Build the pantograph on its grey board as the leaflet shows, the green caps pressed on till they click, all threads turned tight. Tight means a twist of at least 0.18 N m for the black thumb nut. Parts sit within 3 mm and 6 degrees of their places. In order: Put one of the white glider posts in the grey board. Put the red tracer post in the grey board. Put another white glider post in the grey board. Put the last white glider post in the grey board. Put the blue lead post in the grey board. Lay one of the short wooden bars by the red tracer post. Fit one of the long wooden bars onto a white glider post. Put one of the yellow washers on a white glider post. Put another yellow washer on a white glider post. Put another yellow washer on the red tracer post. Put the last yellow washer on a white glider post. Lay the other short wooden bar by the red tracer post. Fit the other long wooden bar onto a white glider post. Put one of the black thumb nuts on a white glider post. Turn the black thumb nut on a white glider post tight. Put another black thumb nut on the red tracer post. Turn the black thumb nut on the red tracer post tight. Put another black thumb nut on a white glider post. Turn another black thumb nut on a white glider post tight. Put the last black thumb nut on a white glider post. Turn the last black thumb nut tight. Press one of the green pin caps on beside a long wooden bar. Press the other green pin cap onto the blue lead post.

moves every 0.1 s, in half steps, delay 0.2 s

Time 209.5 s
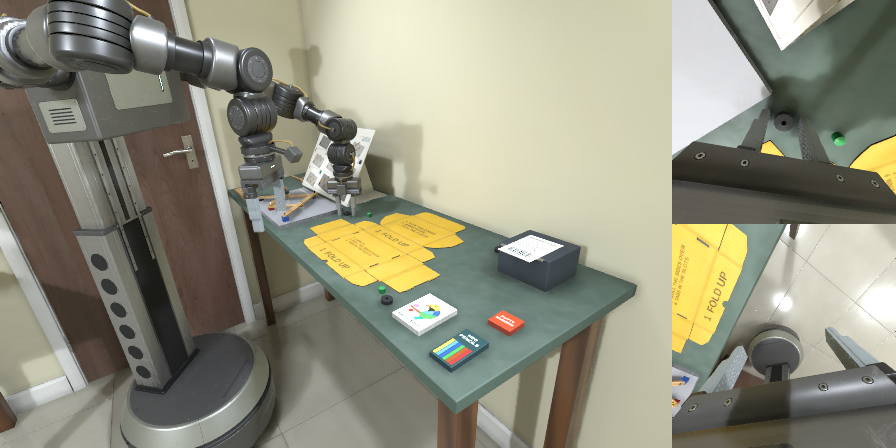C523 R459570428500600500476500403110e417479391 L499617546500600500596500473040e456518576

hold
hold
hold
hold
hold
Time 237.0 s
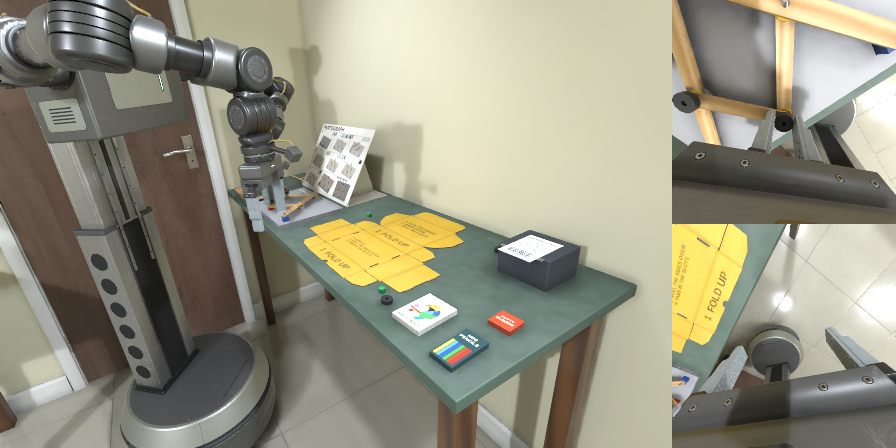C523 R459570428500600500476500403110e417479391 L427607569500600501445500417025e443512623

L498500500498606500500
L500500500500606502500
L500500500500606502500
L498500498500608500500
L498500498500608500500e508494496
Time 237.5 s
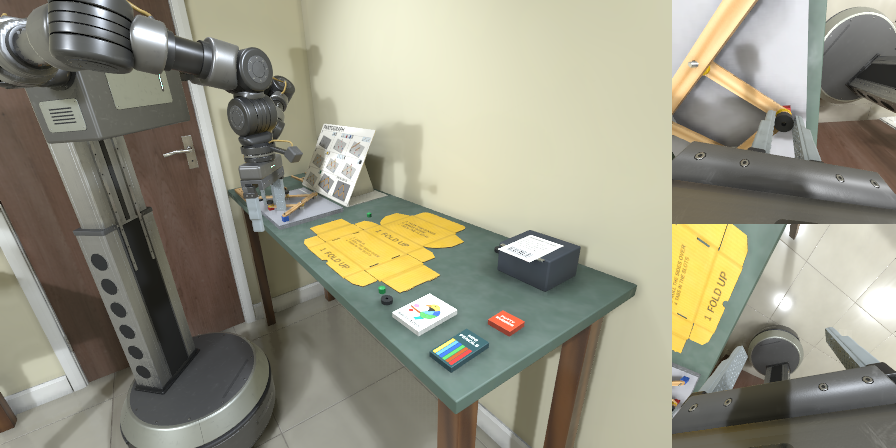C523 R459570428500600500476500403110e417479391 L427607569500600500400500498025e443511622

L498500498500608500500
L500500500500606502500
L500500500500600502510
L500500500500568500508
L498500500498532500500
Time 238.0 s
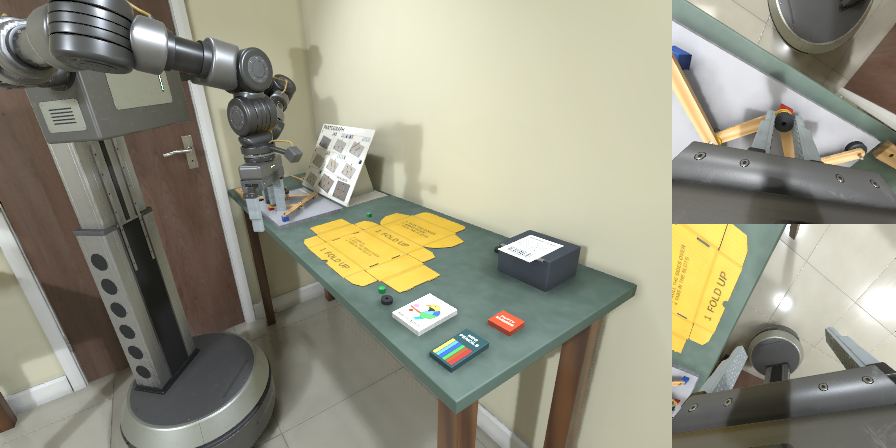C523 R459570428500600500476500403110e417479391 L427607569500600501442499582025e444510621

hold
L500498500500502500500
hold
L500500500
hold
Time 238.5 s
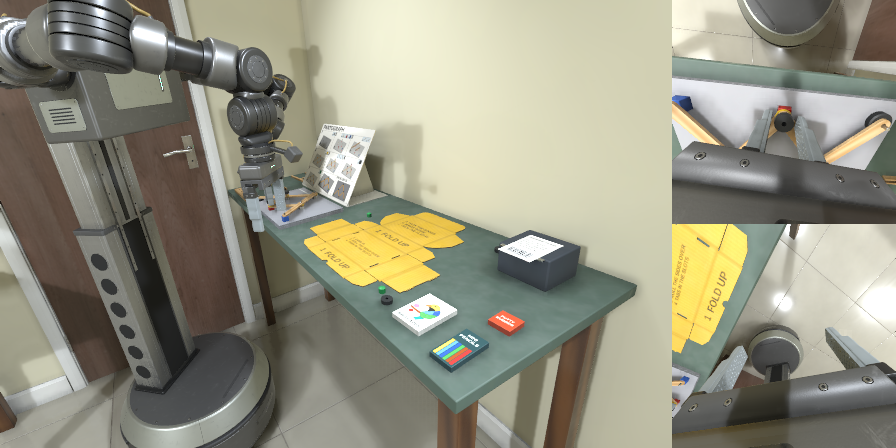C523 R459570428500600500476500403110e416479391 L427607569500600500463500593033e444510622

hold
hold
L500500500500456500500
L500500500500414500500e502498498
L500500500500396500500
L500498498500394500500
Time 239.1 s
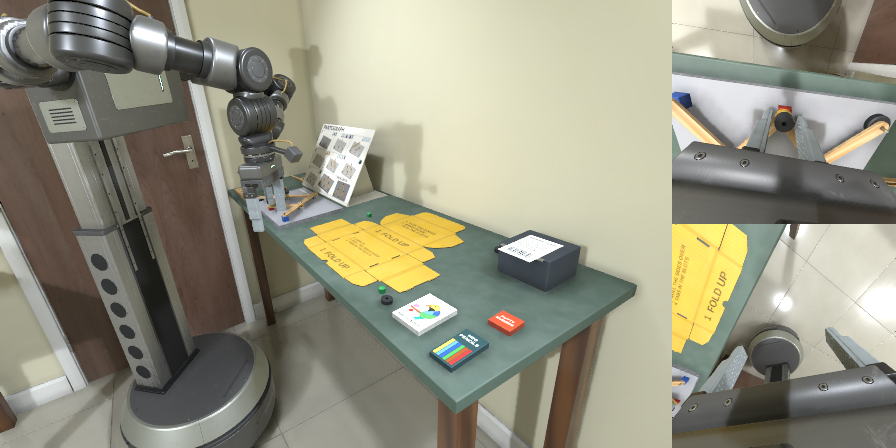C523 R459570428500600500476500403110e417479391 L427607569500600500444500583033e444510622

L500500500500392500500
L500500500500392500500
L498500500500394500500
L498500500500394500500e498502502
L500500500500394500500
